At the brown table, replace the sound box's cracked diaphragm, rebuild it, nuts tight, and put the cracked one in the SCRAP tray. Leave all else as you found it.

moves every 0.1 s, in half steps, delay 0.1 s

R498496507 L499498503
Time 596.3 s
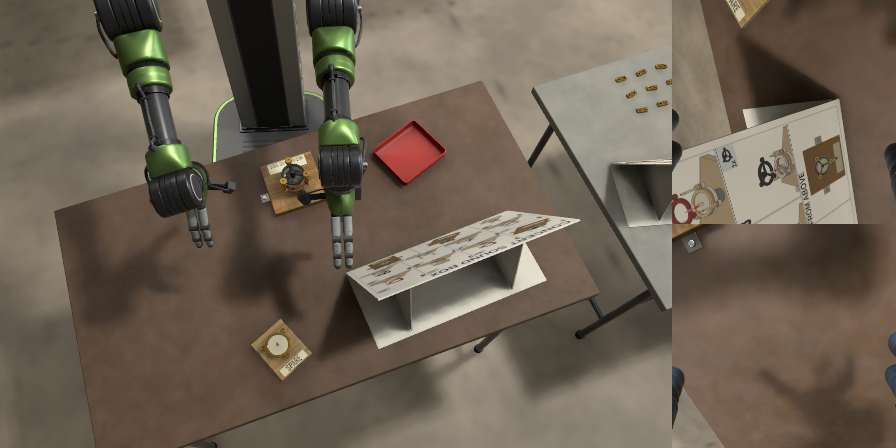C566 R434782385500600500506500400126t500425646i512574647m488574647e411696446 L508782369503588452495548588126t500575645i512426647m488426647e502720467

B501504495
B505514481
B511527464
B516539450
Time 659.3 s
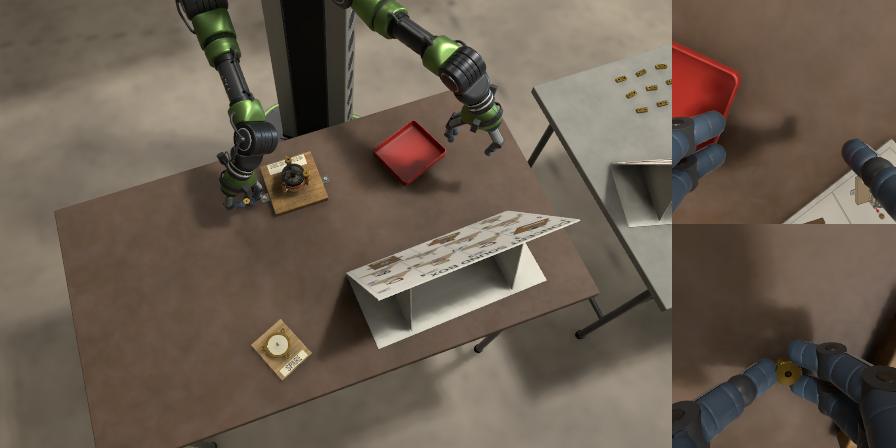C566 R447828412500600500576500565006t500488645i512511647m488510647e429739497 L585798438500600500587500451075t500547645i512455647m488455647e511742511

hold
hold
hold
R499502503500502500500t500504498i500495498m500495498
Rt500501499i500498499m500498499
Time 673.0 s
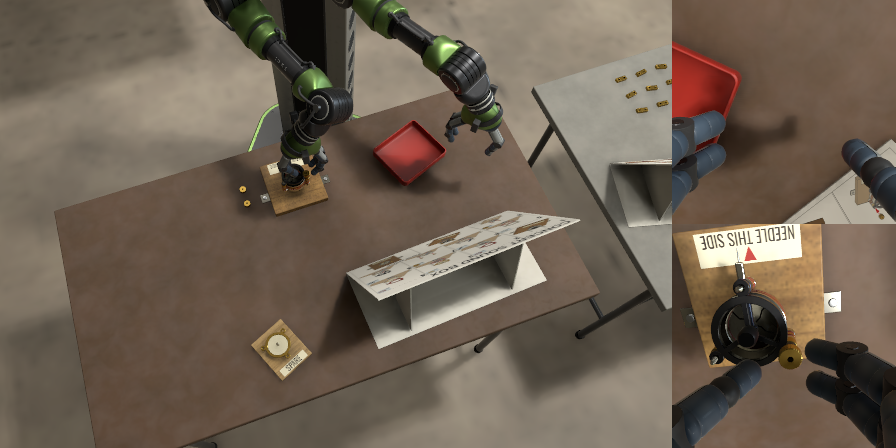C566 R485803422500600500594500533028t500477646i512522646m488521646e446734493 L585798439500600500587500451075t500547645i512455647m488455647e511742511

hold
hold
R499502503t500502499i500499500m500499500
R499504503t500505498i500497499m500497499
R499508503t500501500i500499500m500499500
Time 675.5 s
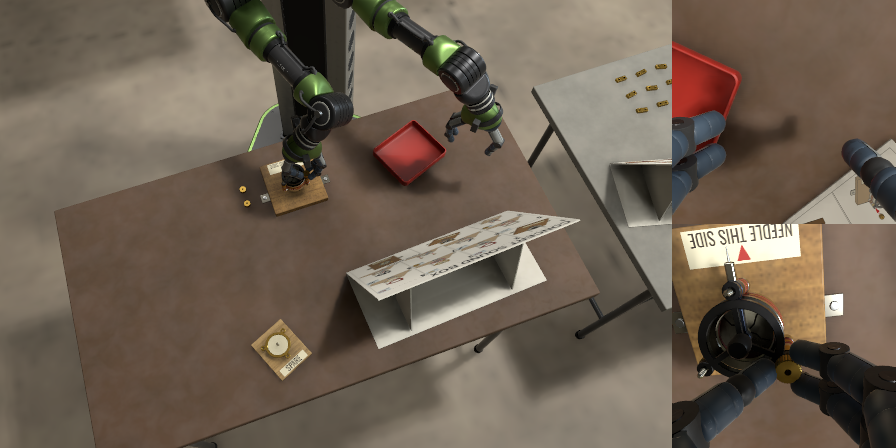C566 R485808422501600500594499533008t500487645i512512647m488511646e446733492 L585798439500600500587500451075t500547645i512455647m488455647e511742511

R499498503501478502500
R499498503501466502500
R499498503500458500500
R499498503500458500500
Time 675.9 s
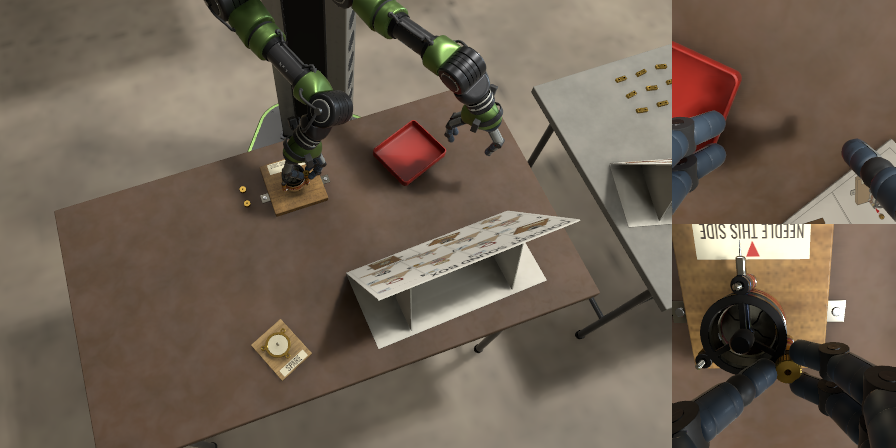C566 R485808422500600501587500549007t500487645i512512647m488510646e445734494 L585798438500600500587500451075t500547645i512455647m488455647e511742511

R499498503500458500500
R499498503498458501500t500506498m500496498
R499498503497458499500i500494498
R499498503499458498500t500507497i500493497m500496498
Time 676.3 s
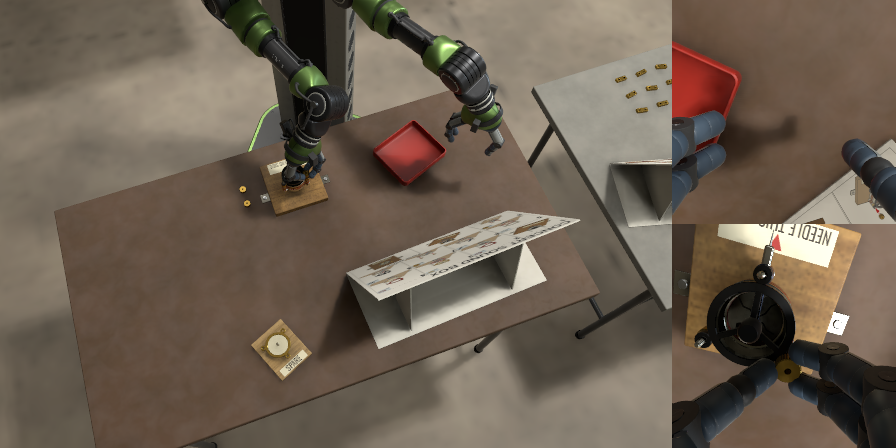C566 R485808422500600500572500570006t500488645i512512647m488509646e442737498 L585798438500600500587500451075t500547645i512455647m488455647e511742511

R497496503500458500500
R497496503500466500500
R497494503500478500500
R497492503
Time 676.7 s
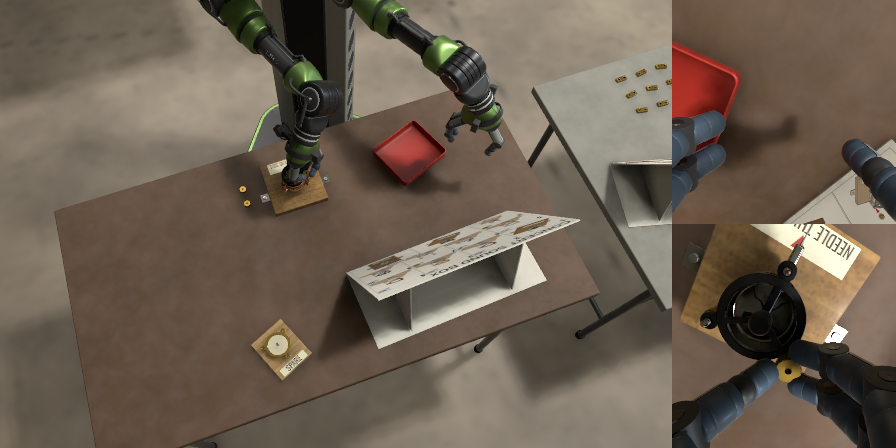C566 R485807422500600500555500583006t500488645i512512647m488509646e439738501 L585798438500600500587500451075t500547645i512455647m488455647e511742511

R499490503
R499488503t500505498i500494498m500496499
R499486503t500504499i500495498m500497499
R499482503
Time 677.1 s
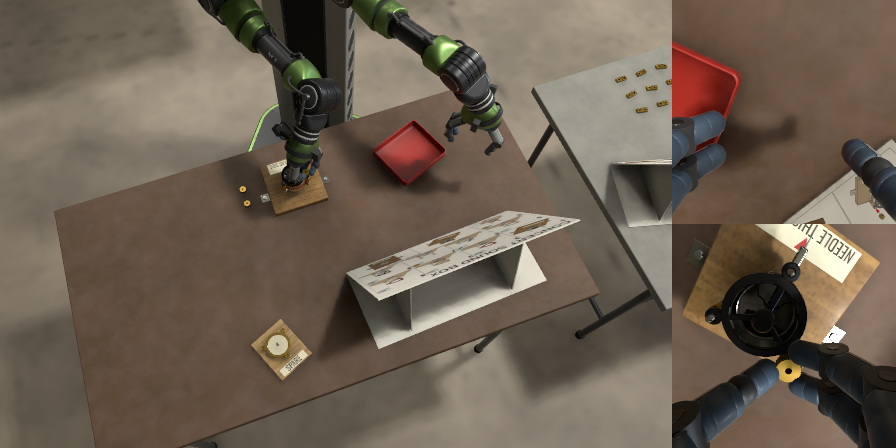C566 R485806422500600500554500584006t500488645i512512647m488510646e439738501 L585798439500600500587500451075t500547645i512455647m488455647e511742511

R499480503
R499482503
hold
hold
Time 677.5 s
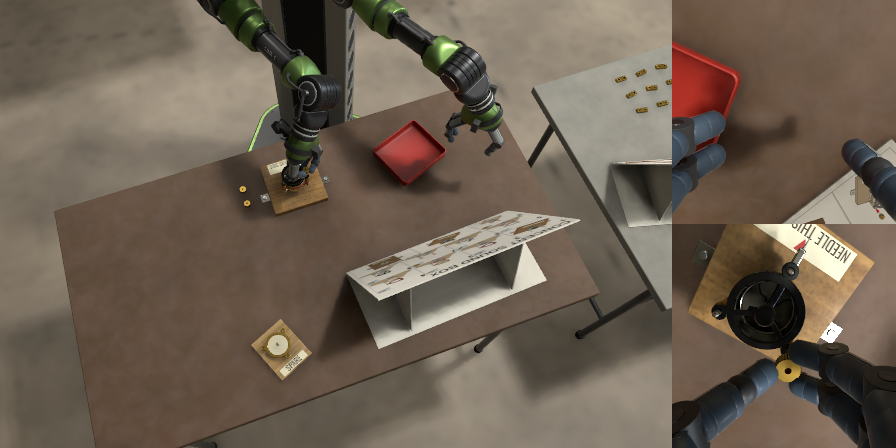C566 R485803422500600500554500584006t500488645i512511647m488510646e439738501 L585798438500600500587500451075t500547645i512455647m488455647e511743511

hold
R491498499500502500500
R481498493
R466498486498506501500
R453498477497508499500
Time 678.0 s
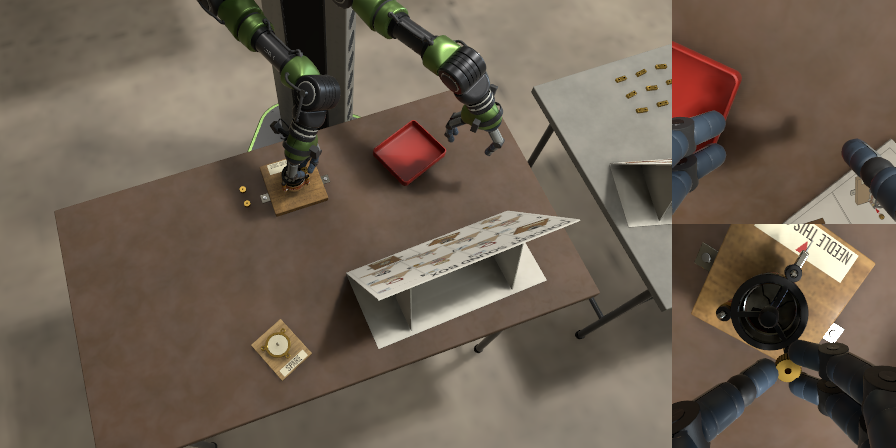C566 R484803421500600501555500584006t500488645i512511647m488510646e438739501 L585798438500600500587500451075t500547645i512455647m488455647e511743511

R435498468500510500500
R423498462500510500500
R412498452500512500500
R405500450498514501500
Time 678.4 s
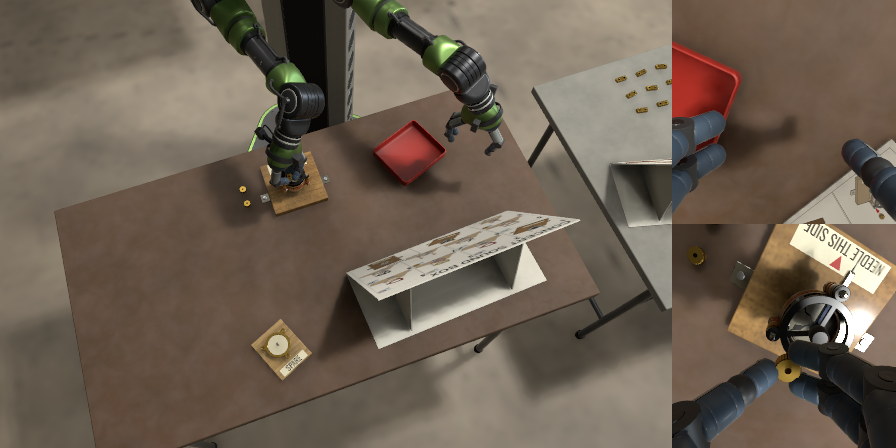C566 R474803416500600500559500580006t500488645i512511647m488510646e435739500 L585798439500600500587500451075t500547645i512455647m488455647e511742511

R405500450498514501500
R413504456498514501500
R430518465500512500500
R448536476500512500500
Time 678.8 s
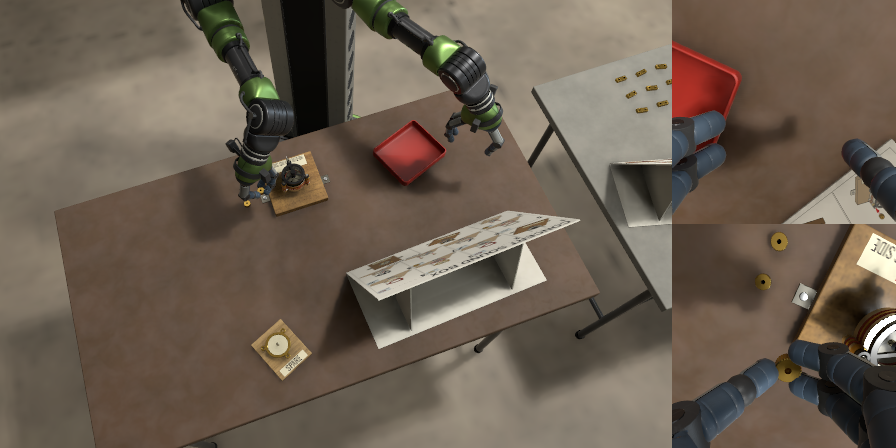C566 R458803406500600500566500575006t500488645i512511647m488510646e431739497 L585798438500600500587500451075t500547645i512455647m488455647e511743511

R469558487498512501500
R483574493498512501500
R494582500498512501500
R499578503500510500500t500506498i500494498m500496499
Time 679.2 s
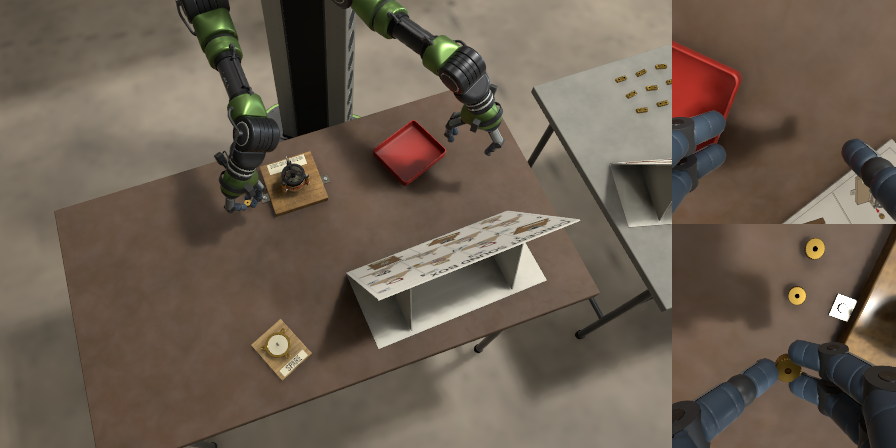C566 R451812403500600500572500570006t500488645i512511647m488510646e431737493 L585798439500600500587500451075t500547645i512455647m488455647e511742511

R501564502500508500500
R499548503500506500500m500495498
R499532503i500493498
R499522503t500505498i500494498m500496498
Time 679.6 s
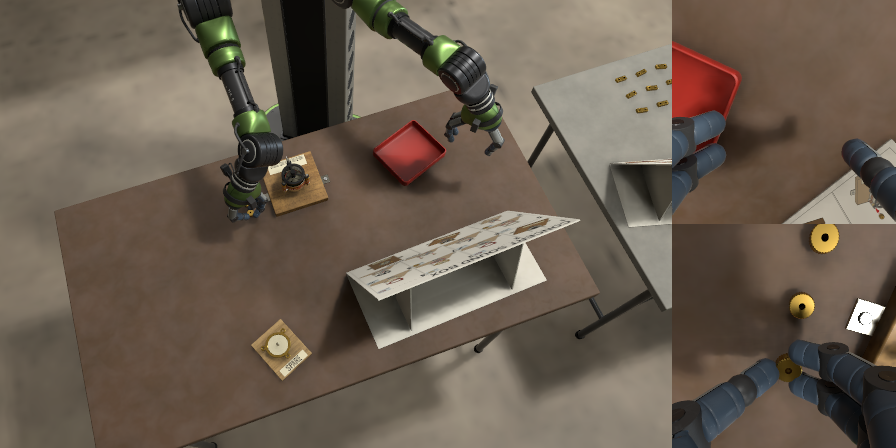C566 R450826403500600501576500566006t500488645i512512647m488510646e434734487 L585798438500600500587500451075t500547645i512455647m488455647e511742511

R499514503498502501500t500504498i500495498m500497499
R499512503
R499508503
hold
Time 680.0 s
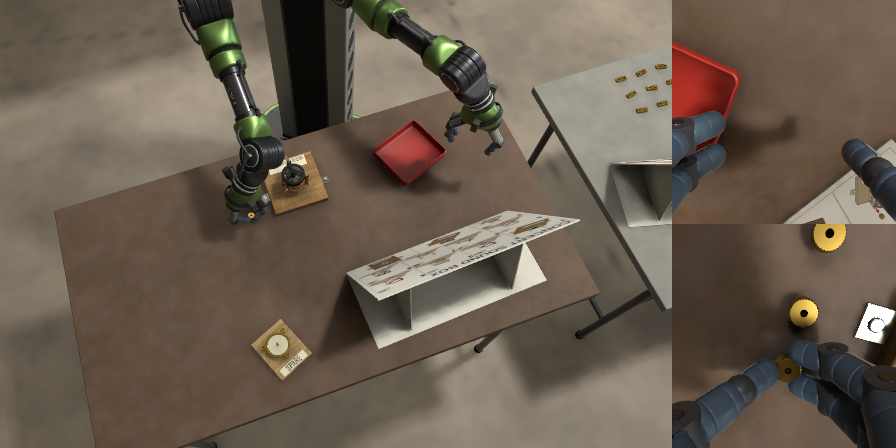C566 R450829403500600500576500565006t500488645i512511647m488510646e434733485 L585798439500600500587500451075t500547645i512455647m488455647e511742511

hold
Rt500506498
Ri500494498m500496498
Rt500505499i500496499m500497499
R499500503t500502500i500498500m500499500
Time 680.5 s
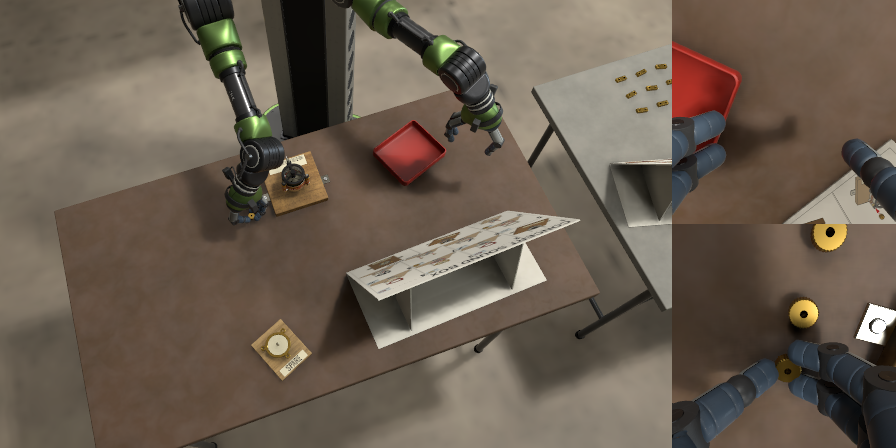C566 R450829403500600500576500565006t500488645i512511646m488510646e434733485 L585798439500600500587500451075t500547645i512455647m488455647e511742511

Rt500499500i500501500m500501500
R499500503t500497500i500502500m500502500
Rt500496500i500504500m500504500
Rt500495500i500505500m500505500
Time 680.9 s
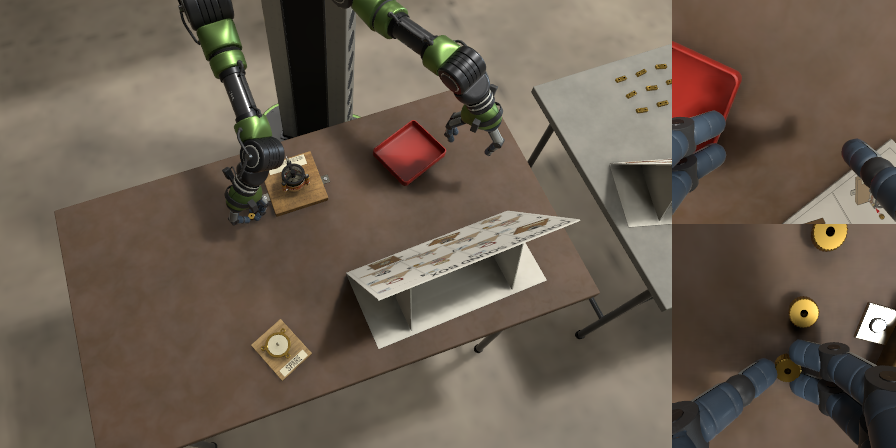C566 R451829403500600500576500565008t500486645i512512646m488511646e434733485 L585798439500600500587500451075t500547645i512455647m488455647e511743511

Rt500486500i500514500m500516500
Rt500475500i500525500m500526500
Rt500466498i500533498m500533498
Ri500531497m500531497
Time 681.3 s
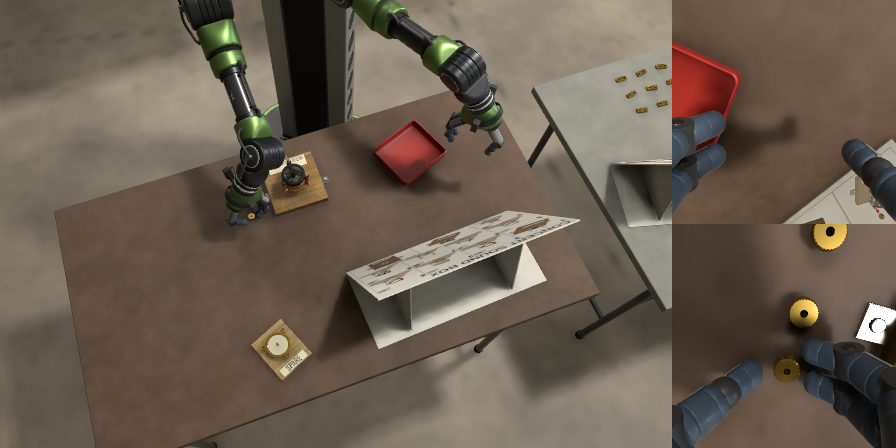C566 R451829403500600500576500565034t500473645i512524646m488524646e434733485 L585798439500600500587500451075t500547645i512455647m488455647e511743511

Rt500493500i500523497m500523497
Rt500504501i500508499m500503500
Rt500507502i500504501m500497502
Ri500502502m500494502
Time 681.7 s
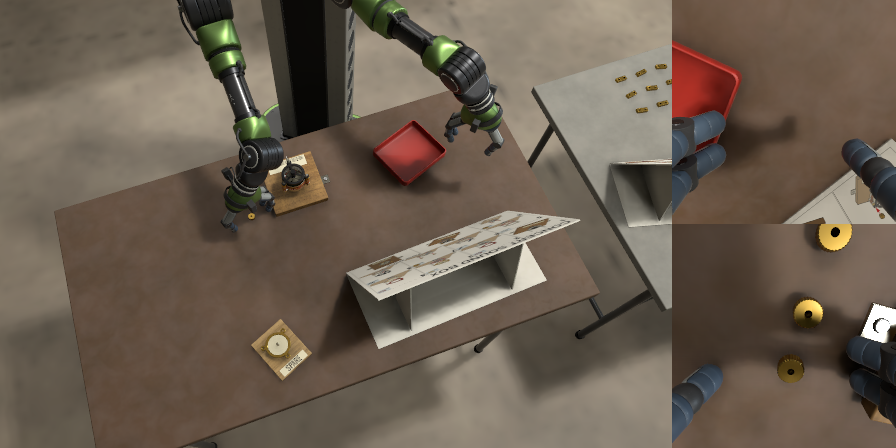C566 R450829402500600500576500565076t500455645i512547644m488549645e434733485 L584798438500600500587500451075t500547645i512455647m488455647e511742511

Ri500502502m500494501
Ri500502502m500495501
Ri500502502
R499492503i500502502
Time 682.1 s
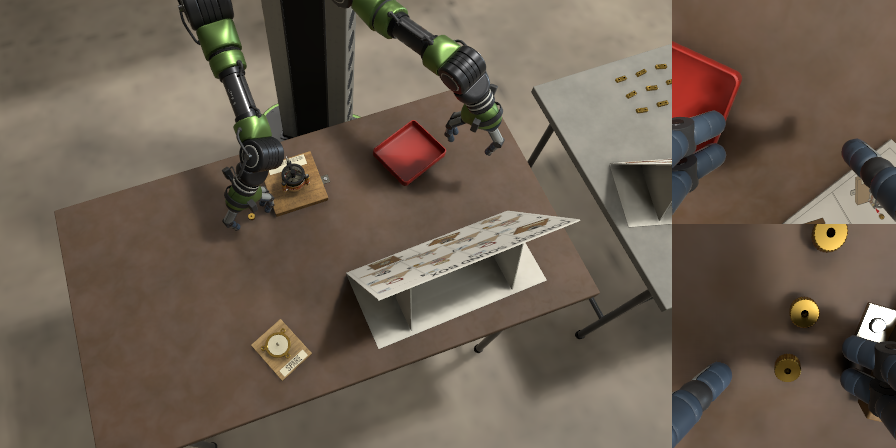C566 R450829403500600500576500565069t500457646i512544646m488543646e434733485 L585798439500600500587500451075t500547645i512455647m488455647e511742511

R499482504i500502502
R501462504i500501501
R499442504i500498500
R499422503i500496499
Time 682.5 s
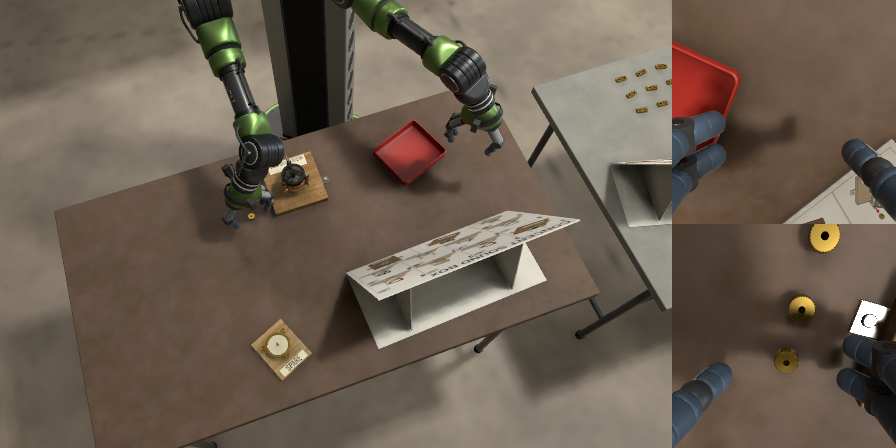C566 R451823403500600500576500565069t500457646i512545648m488542647e433735488 L585798438500600500587500451075t500547645i512455647m488455647e511743511

R499410503
R503408503
R507414510502502499500
R521434521502504499500
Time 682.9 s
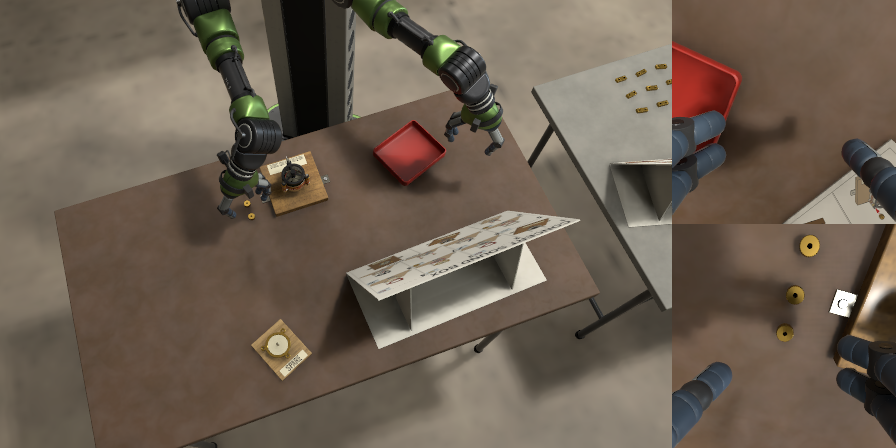C566 R451809403500600499576500565068t500457646i512542647m488542647e431737492 L585798439500600500587500451075t500547645i512455647m488455647e511742511

R538456534502508499500
R558478551500512500500
R572490561500514500500
R580498567500514500500
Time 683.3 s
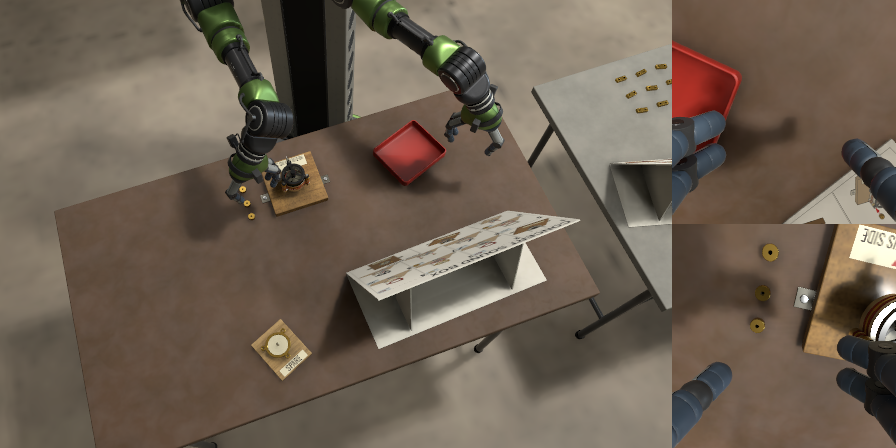C566 R460802411500600500580500559068t500457646i512542647m488542647e433738497 L585798438500600500587500451075t500547645i512455647m488455647e511743511

R578502568500514500500
R567504560500514500500
R556502550502512499500
R541500535502508499500
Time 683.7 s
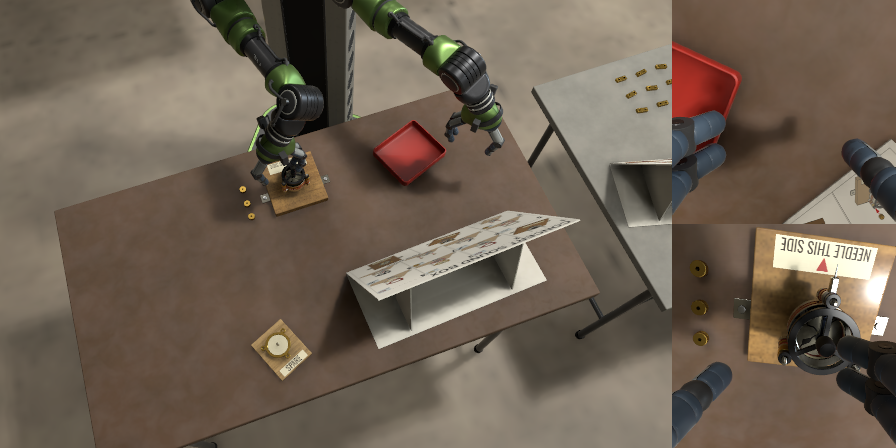C566 R473802421500600499585501552068t500457646i512542647m488542647e437738500 L585798439500600500587500451075t500547645i512455647m488455647e511743511

R527500525
R513500515
R504498507499502498500
hold
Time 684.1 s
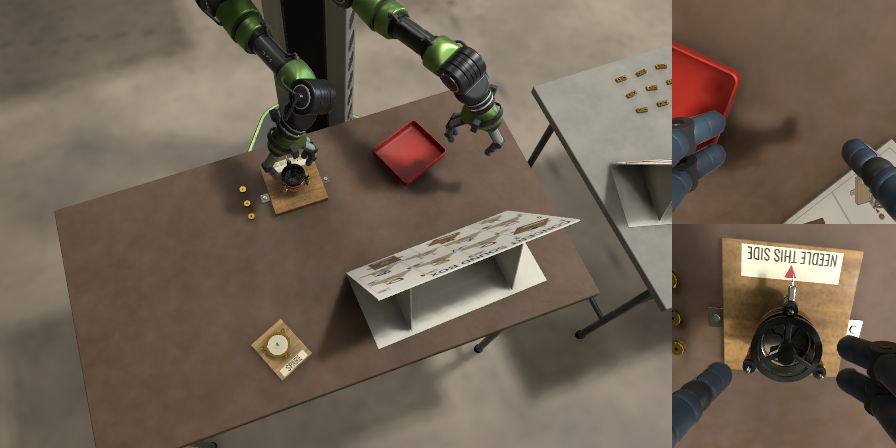C566 R477802424500600500586500551068t500457646i512542647m488542647e438738500 L585798438500600500587500451075t500547645i512455647m488455647e511743511

R499498503
hold
R499502503
R499508503
R499518503
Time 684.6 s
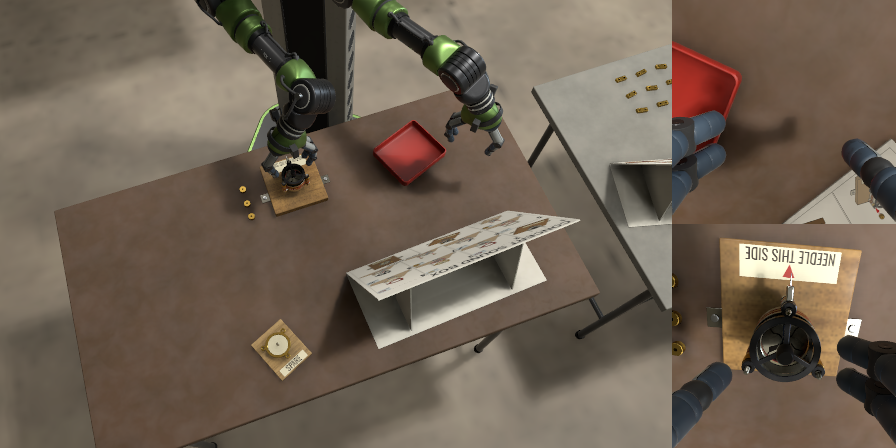C566 R477802424500600500586500550068t500457646i512542647m488542647e438738500 L585798439500600500587500451075t500547645i512455647m488455647e511742511

R499534503
R499546503500500500500
R499550503
R499544503
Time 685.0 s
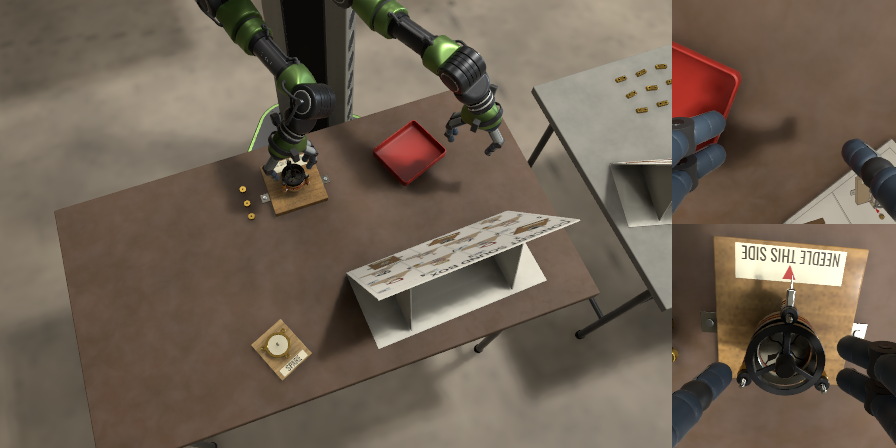C566 R477809424500600500586500550068t500457646i512542647m488542647e439738499 L585798439500600500587500451075t500547645i512455647m488455647e511743511

R499534503
R499526503
R499514503
hold
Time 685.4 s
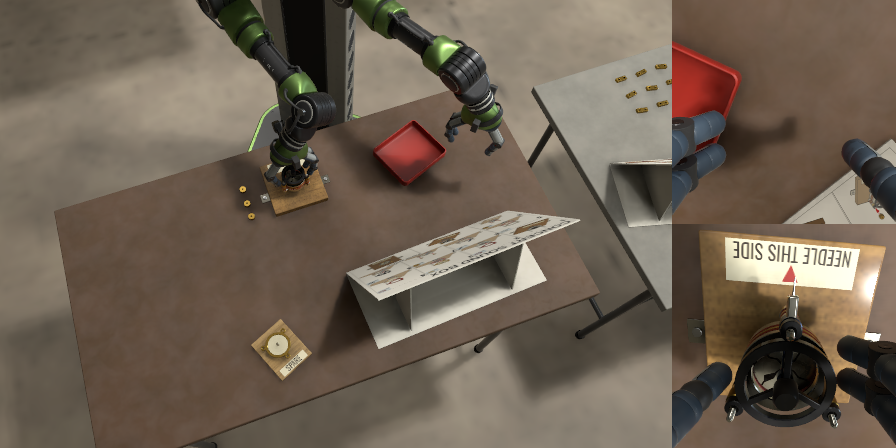C566 R477815424500600500586500550068t500457646i512542647m488542647e440737498 L585798438500600500587500451075t500547645i512455647m488455647e511742511

hold
Rt500504500i500496500m500496500
Rt500505500i500495500m500495500
Rt500505500i500495500m500495500
Rt500505500i500495500m500495500
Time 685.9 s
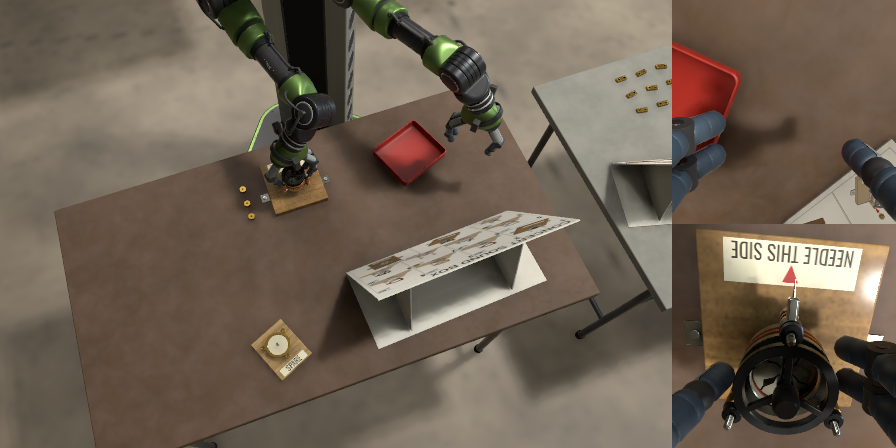C566 R477816424500600500586500550062t500460646i512539647m488539647e440737498 L585798439500600500587500451075t500547645i512455647m488455647e511742511

Rt500505500i500495500m500495500
Rt500505500i500495500m500495500
Rt500500499i500495500m500499500
Rt500499500i500495500
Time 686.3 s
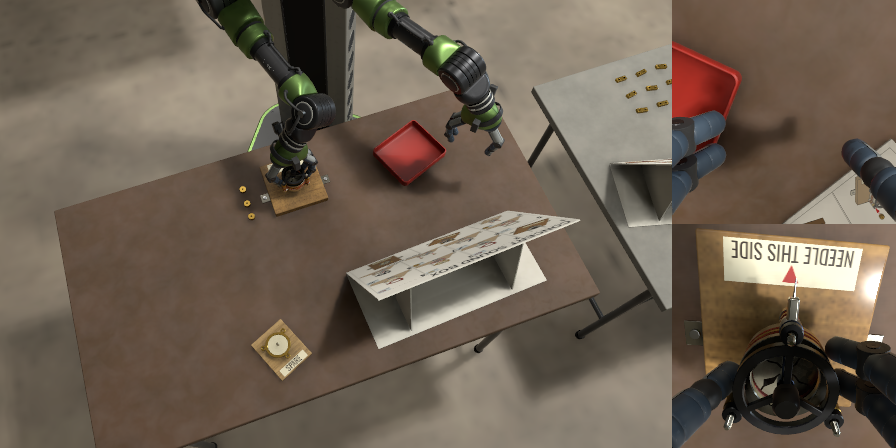C566 R477816424500600500586500550053t500464646i512534647m488535647e440737498 L585798439500600500587500451075t500547645i512455647m488455647e511742511

Rt500504499i500498499m500497499
Rt500509499i500496499m500494499
Rt500510499i500495499m500493499
R499498503t500508499
R499494503t500507499i500493499m500492499
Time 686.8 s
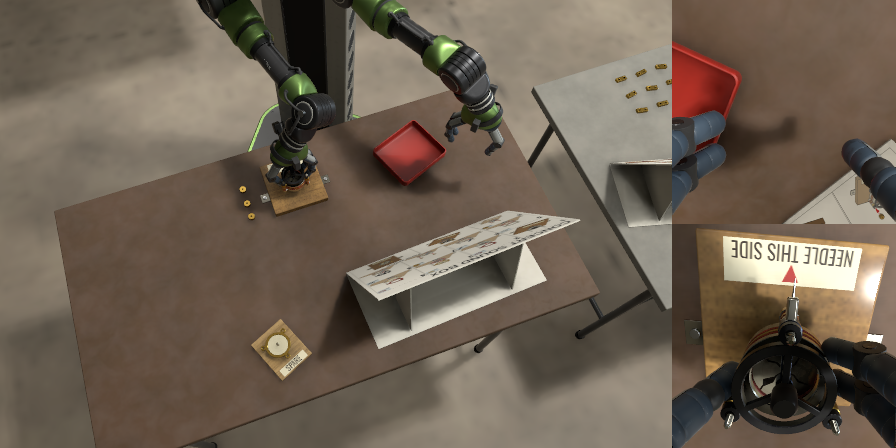C566 R477816424500600500586500550048t500467645i512531646m488533646e440737498 L585798439500600500587500451075t500547645i512455647m488455647e511742511

R499490503
R499486503
R499484503i500493499
R499480503
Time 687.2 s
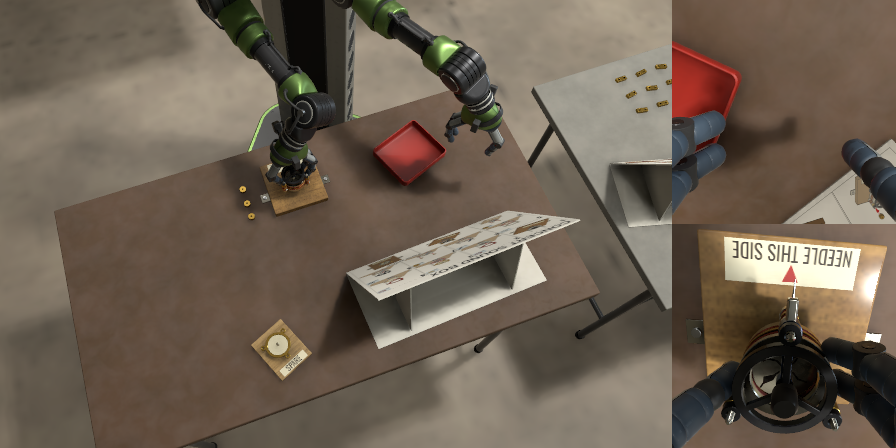C566 R477814424500600500586500550050t500466645i512532647m488534647e439738499 L585798438500600500587500451075t500547645i512455647m488455647e511743511

R499478503
R499476503
hold
R499490503
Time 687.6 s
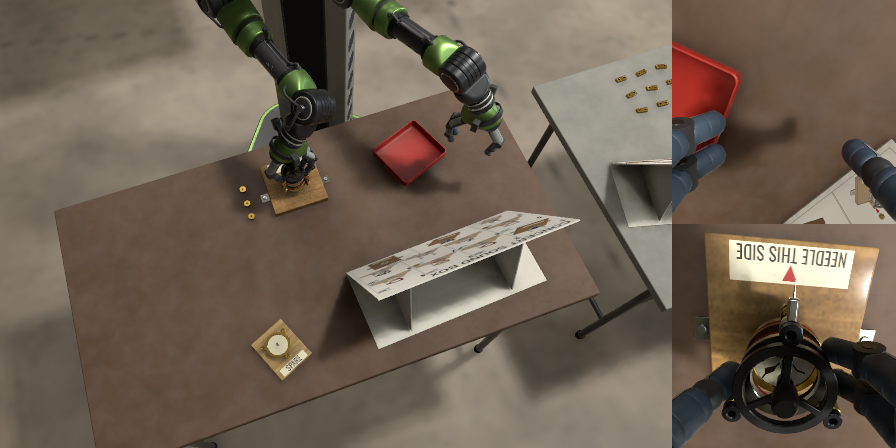C566 R477811424500600500586500550051t500465646i512532647m488534647e439738499 L585798439500600500587500451075t500547645i512455647m488455647e511742511

hold
hold
hold
R499490503 Lt500497500i500502500m500502500
R499484503 Lt500486499i500510500m500510500
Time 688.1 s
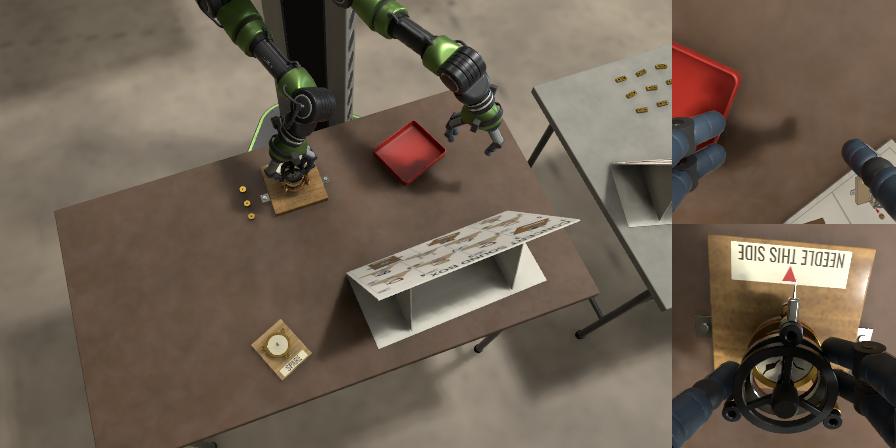C566 R477810424500600500586500550051t500465646i512532647m488534647e439738499 L585798438500600500587500451075t500547645i512455647m488455647e511742511

R499478503 Lt500496500i500503500m500503500
R499474503 Lt500484498i500513499m500513499
R498470501 Lt500504500i500498500m500498500
R493464498
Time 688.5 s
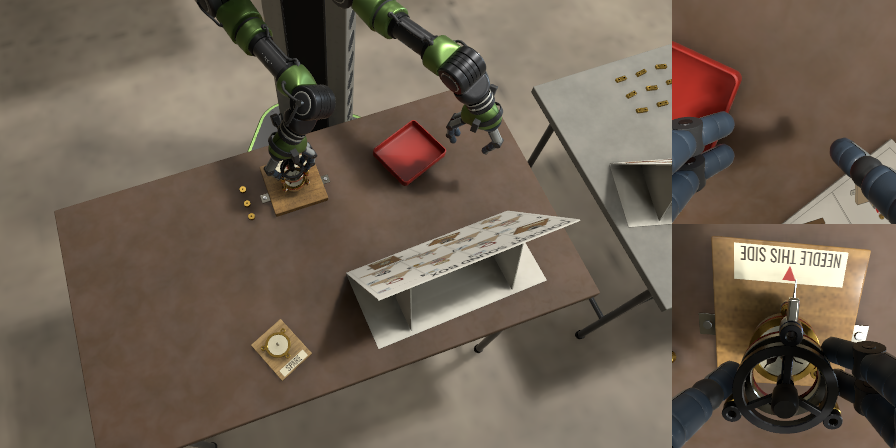C566 R477807425500600500586500550051t500465646i512532647m488534647e438738500 L585798439500600500587500451059t500537645i512461647m488461647e511742511

R482462491 Lt500509501
R470458484
R457452476 Li500499500m500499500
R447448471
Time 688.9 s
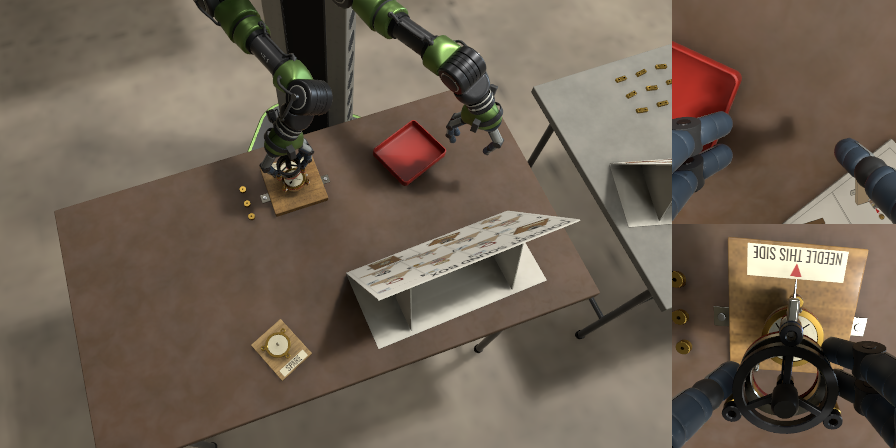C566 R474800422500600500586500550051t500465646i512532647m488534647e436739500 L585798439500600500587500451066t500542646i512459647m488459647e511743511

R436440464
R430434459
R423428455500498500500
R420426452
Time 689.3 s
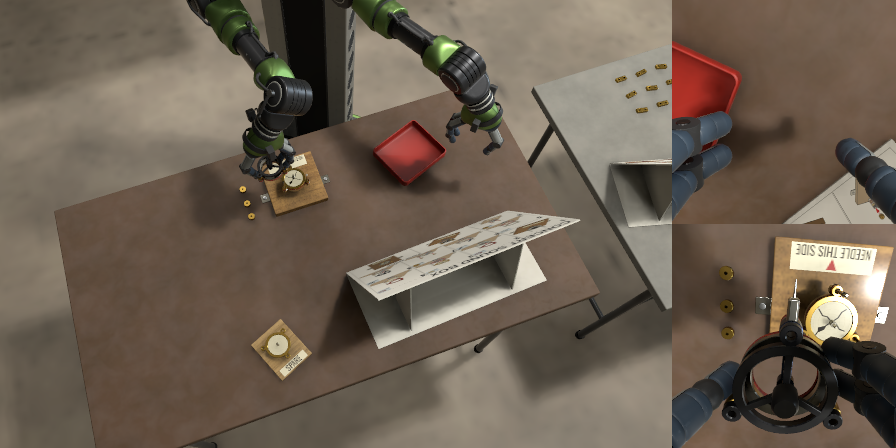C566 R462789415501600500586499550051t500465646i512532647m488534647e433739498 L585798439500600500587500451066t500542646i512459647m488459647e511742511

R420426452
R422428453
R428432458
R434438462
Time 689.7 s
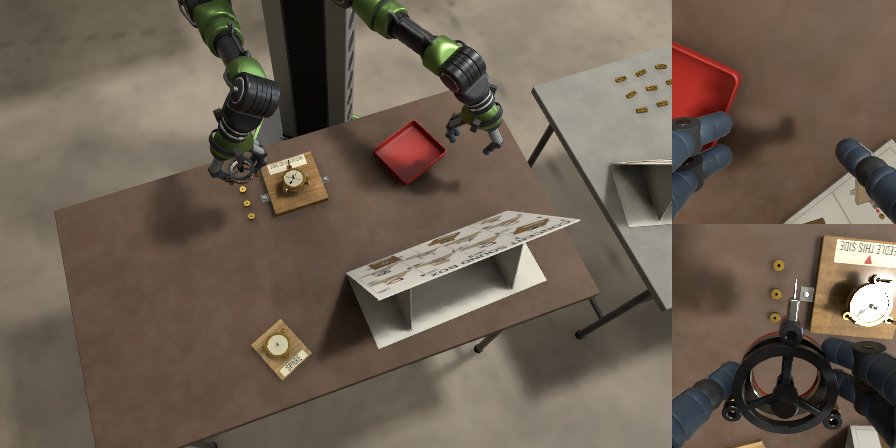C566 R450778407501600500586499551051t500465646i512532647m488534647e431738494 L585798438500600500587500451066t500542646i512459647m488459647e511743511

R441444466
R449452472
R459460477
R467468481
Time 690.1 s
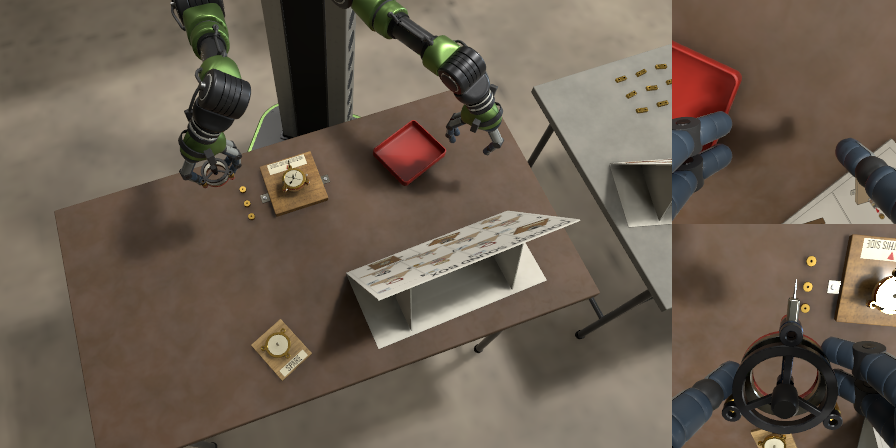C566 R439768400501600500586499551051t500465646i512532647m488534647e429736489 L585798438500600500587500451066t500542646i512459647m488459647e511742511

R475476487
R481482493 L498498501
L491498497
R496494499 L482500491
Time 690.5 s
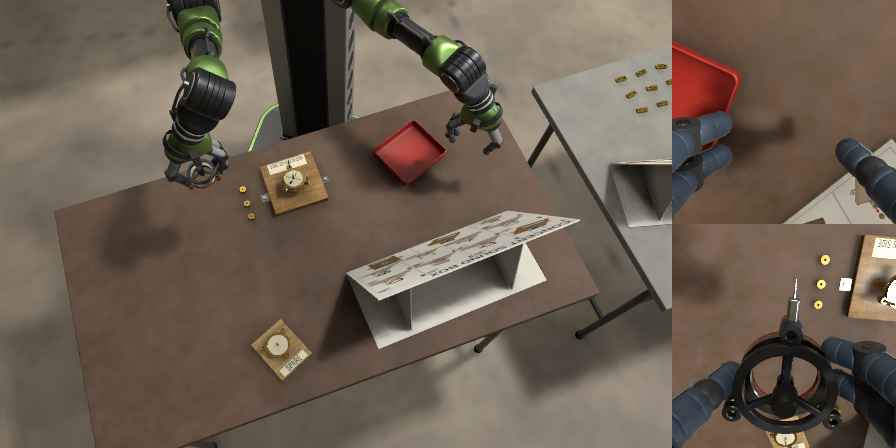C566 R434764397501600500586499551051t500465646i512532647m488534647e428735486 L585798438500600500587500451066t500542646i512459647m488459647e511742511

L467500483
L454500473
L437500466
L422502458500500500500
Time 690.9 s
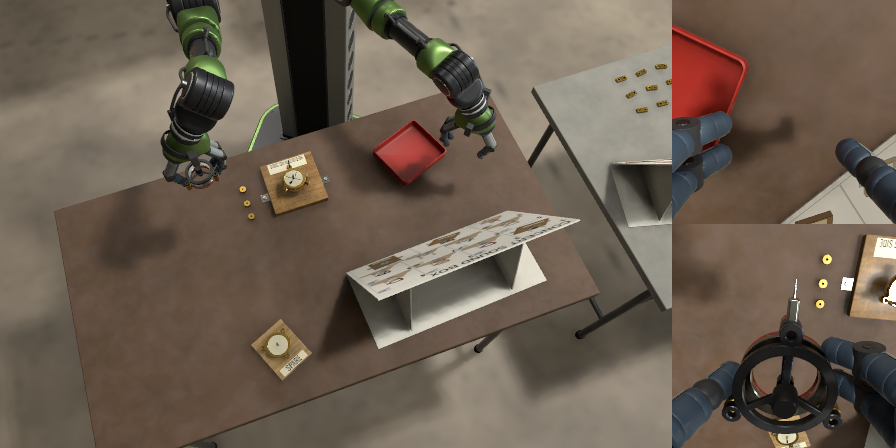C566 R434763397501600500586499551051t500465646i512532647m488534647e428734485 L580798435500600500587500451066t500542646i512459647m488459647e512742513

L406502454
L393502454
L386502457
L381504462
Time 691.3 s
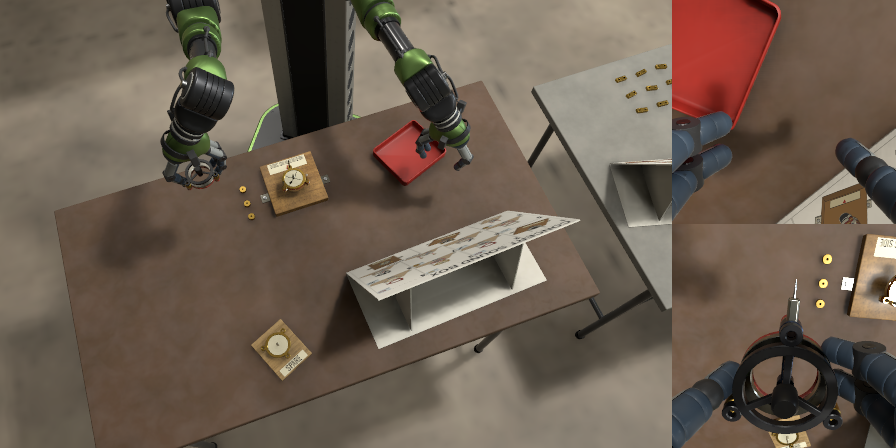C566 R434763397501600500586500551051t500465646i512532647m488534647e428734485 L561799426501600500587500451067t500542646i512459647m488459647e518742516

L378504467
L376504474
L376502479
L375502483
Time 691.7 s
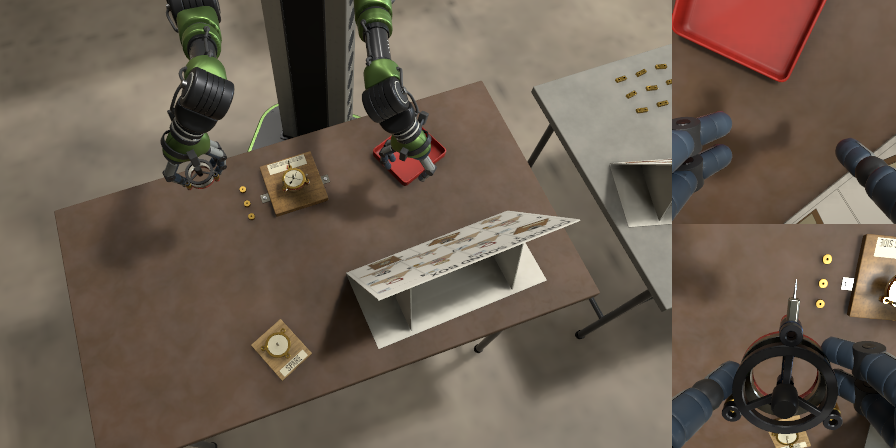C566 R434763397500600500586500551051t500465646i512532647m488534647e428734485 L543800420501600500587499451067t500542646i512459647m488459647e523743516

L372502488
L372504492
L373502496
L373504503
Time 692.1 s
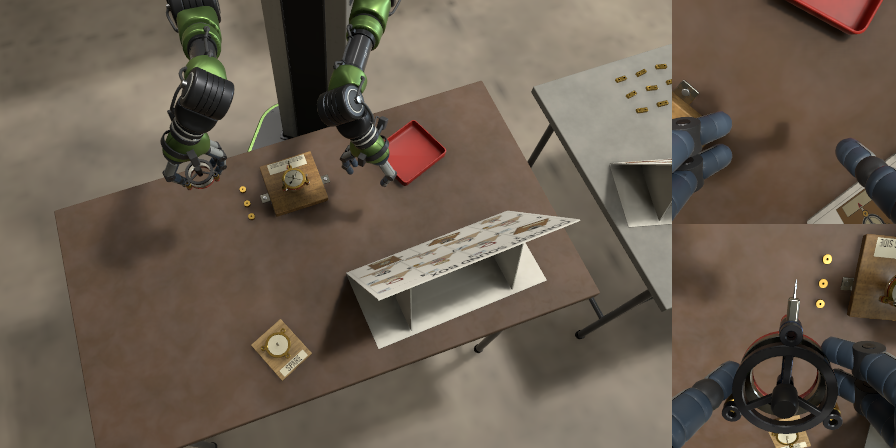C566 R434763397500600500586500551051t500465646i512532647m488534647e428734485 L517800417501600500587499451067t500542646i512459647m488459647e527744508

L373502511
L376502518
L386502524
L397502524
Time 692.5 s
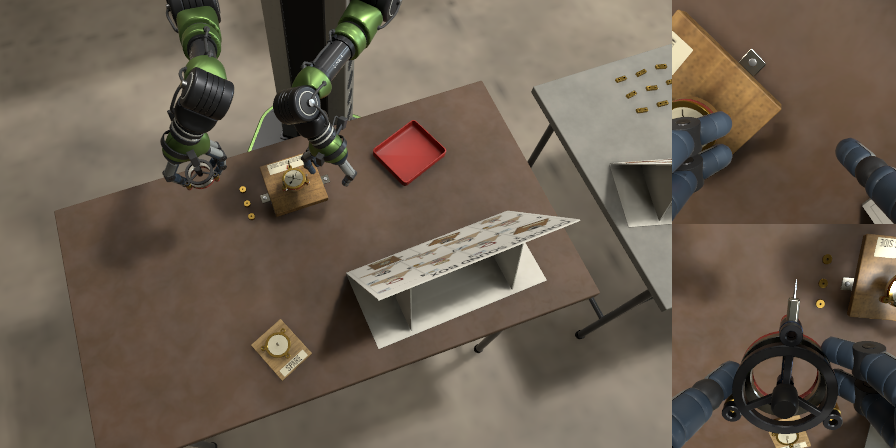C566 R434763397501600500586500551051t500465646i512532647m488534647e428734485 L495801419501600499587499451067t500542646i512459647m488459647e525744500

L413502523
L429506520
L450516514
L471530509
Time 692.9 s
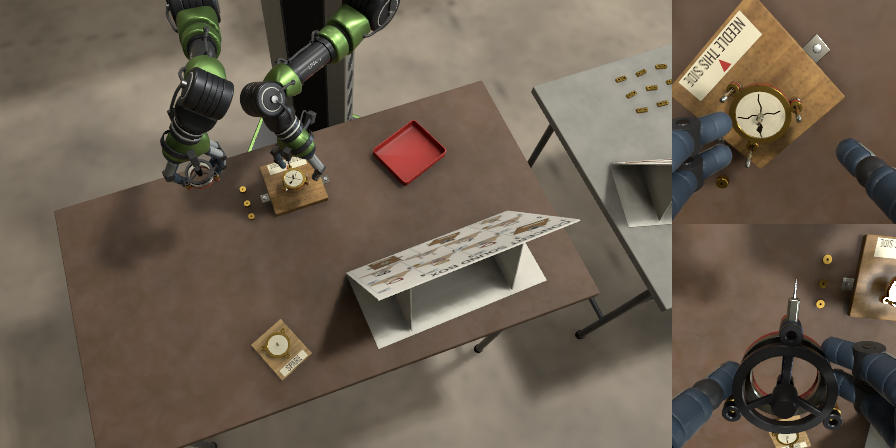C566 R434763397501600500586499551051t500465646i512532647m488534647e428734485 L480802423501600500587499451067t500542646i512459647m488459647e522744495

L487536504
L495540504
L499536503
L501532504
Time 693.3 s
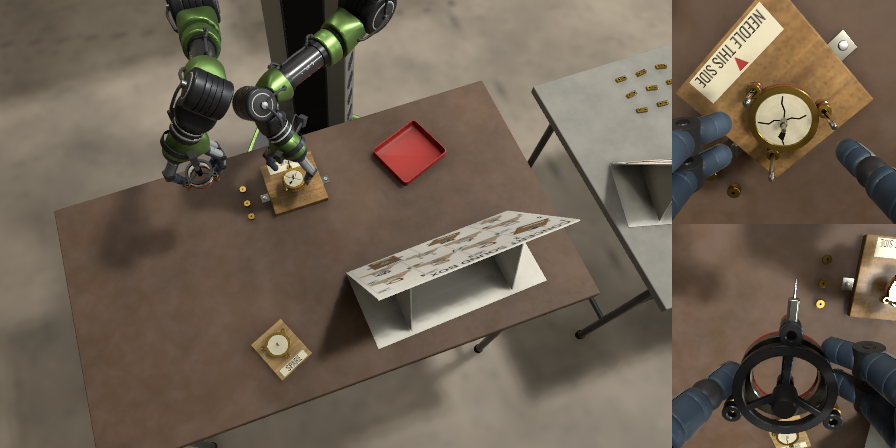C566 R434763397501600500586499551051t500465646i512532647m488534647e428735485 L477809423500600500587500451067t500542646i512459647m488459647e521744494

L501528502
L501526502
L501524502
L499520503
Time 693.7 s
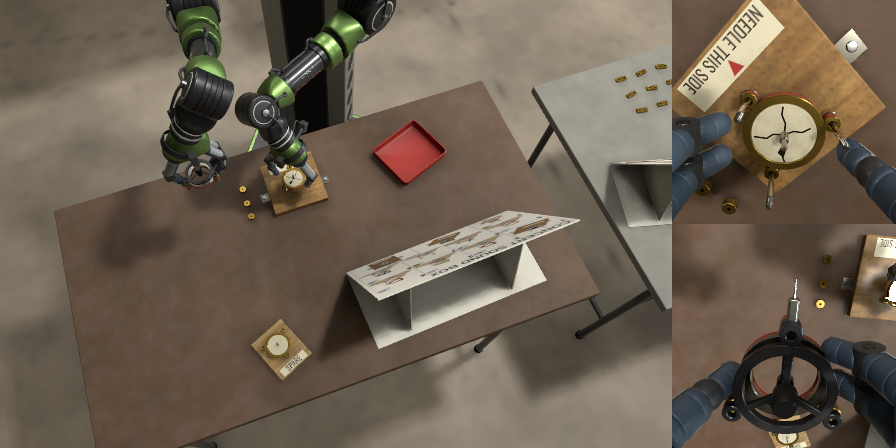C566 R434763397501600500586499551051t500465646i512532647m488534647e428735485 L477814423500600500587500451067t500542646i512459647m488459647e520744494

L499514503
hold
hold
L501498502
